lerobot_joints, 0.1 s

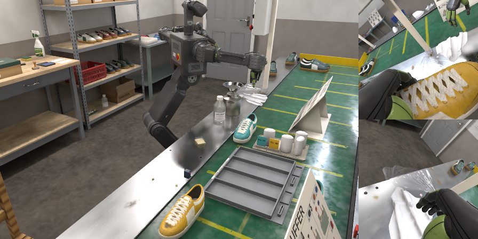R joints 86 53 -99 106 95 -42 -16, 464 -134 164, 0 1 -100, 42 91 1, 73, tips 15 3 125, 21 90 126, 4 91 126, -12 91 121, -27 92 108. L joints 91 98 -73 137 95 -65 12, 331 300 309, 1 0 -100, -87 50 -1, 74, tips 15 0 124, 21 -89 125, 4 -89 125, -12 -89 122, -27 -88 109. Torso joints 427. Base. Camera -705 -1844 837, 30 85 -43, 94 -34 -1
{"right_j1.pos": 86.2, "right_j2.pos": 52.6, "right_j3.pos": -99.5, "right_j4.pos": 106.0, "right_j5.pos": 94.6, "right_j6.pos": -42.0, "right_j7.pos": -16.5, "right_grip.pos": 76, "right_thumb_x.pos": 14.7, "right_thumb_y.pos": 2.8, "right_thumb_z.pos": 124.7, "right_index_x.pos": 20.8, "right_index_y.pos": 90.4, "right_index_z.pos": 125.9, "right_middle_x.pos": 3.6, "right_middle_y.pos": 91.1, "right_middle_z.pos": 125.7, "right_ring_x.pos": -12.5, "right_ring_y.pos": 90.8, "right_ring_z.pos": 121.4, "right_little_x.pos": -27.5, "right_little_y.pos": 92.2, "right_little_z.pos": 108.2, "left_j1.pos": 91.1, "left_j2.pos": 97.7, "left_j3.pos": -73.4, "left_j4.pos": 137.5, "left_j5.pos": 95.3, "left_j6.pos": -65.4, "left_j7.pos": 11.9, "left_grip.pos": 77, "left_thumb_x.pos": 15.2, "left_thumb_y.pos": -0.1, "left_thumb_z.pos": 124.4, "left_index_x.pos": 21.4, "left_index_y.pos": -89.4, "left_index_z.pos": 125.4, "left_middle_x.pos": 4.5, "left_middle_y.pos": -88.6, "left_middle_z.pos": 125.4, "left_ring_x.pos": -12.3, "left_ring_y.pos": -89.1, "left_ring_z.pos": 121.9, "left_little_x.pos": -27.1, "left_little_y.pos": -87.9, "left_little_z.pos": 109.2, "t1.pos": 426.5, "forward.pos": 0.0, "left.pos": 0.0, "turn_left.pos": 0.0}

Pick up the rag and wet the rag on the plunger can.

{"right_j1.pos": 86.2, "right_j2.pos": 52.8, "right_j3.pos": -99.5, "right_j4.pos": 106.0, "right_j5.pos": 94.7, "right_j6.pos": -41.9, "right_j7.pos": -16.7, "right_grip.pos": 76, "right_thumb_x.pos": 14.8, "right_thumb_y.pos": 2.1, "right_thumb_z.pos": 124.6, "right_index_x.pos": 20.8, "right_index_y.pos": 90.2, "right_index_z.pos": 125.9, "right_middle_x.pos": 3.6, "right_middle_y.pos": 90.9, "right_middle_z.pos": 125.7, "right_ring_x.pos": -12.5, "right_ring_y.pos": 91.2, "right_ring_z.pos": 121.3, "right_little_x.pos": -27.3, "right_little_y.pos": 92.5, "right_little_z.pos": 108.2, "left_j1.pos": 91.3, "left_j2.pos": 97.4, "left_j3.pos": -73.2, "left_j4.pos": 137.5, "left_j5.pos": 95.4, "left_j6.pos": -65.7, "left_j7.pos": 12.2, "left_grip.pos": 61, "left_thumb_x.pos": 15.4, "left_thumb_y.pos": -47.2, "left_thumb_z.pos": 117.4, "left_index_x.pos": 21.3, "left_index_y.pos": -63.6, "left_index_z.pos": 123.2, "left_middle_x.pos": 4.9, "left_middle_y.pos": -75.7, "left_middle_z.pos": 124.0, "left_ring_x.pos": -12.1, "left_ring_y.pos": -83.1, "left_ring_z.pos": 121.9, "left_little_x.pos": -27.3, "left_little_y.pos": -84.8, "left_little_z.pos": 110.0, "t1.pos": 426.6, "forward.pos": 7.5, "left.pos": 20.0, "turn_left.pos": 4.4}
